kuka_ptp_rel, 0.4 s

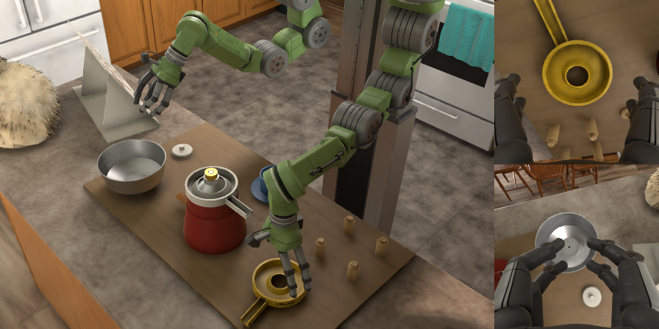R joints 8 -25 86 70 139 111 -120, 583 -286 250, 62 -17 -77, -27 -96 0, 29, tips 19 -23 147, 18 22 147, -18 22 147, -18 -22 147. L joints 9 27 49 26 135 127 -160, 630 285 93, 0 0 -100, -27 -96 0, 126, tips 18 83 142, 18 -83 142, -18 -83 141, -18 83 141. Torso joints 800. Base. Camera 1249 840 1057, -53 -57 -63, -72 69 -1

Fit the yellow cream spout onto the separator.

R: PTP_REL {A1 -0.11, A2 0.02, A3 -0.03, A4 -0.01, A5 -0.06, A6 -0.03, A7 0.10}
R: GRIP(29.6)
L: PTP_REL {A1 0.04, A2 0.17, A3 -1.39, A4 0.38, A5 0.84, A6 -1.36, A7 0.80}
